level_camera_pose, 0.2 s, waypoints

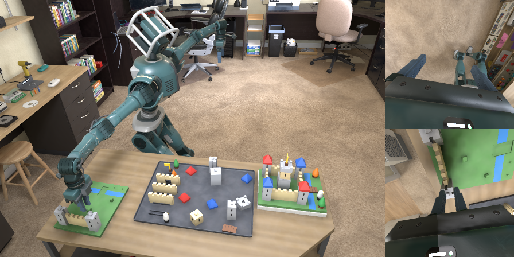R -475 872 757, 0 100 0, 25 0 97, 21. L 147 690 1801, 1 100 0, -23 0 -97, 110. Base. Camera 1006, -3 57 82, 100 5 0
R381718439500600500525500597021 L537673700501600500477500403110 B500500500

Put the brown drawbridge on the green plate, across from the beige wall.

L537673700500600500477500403110 B551510498
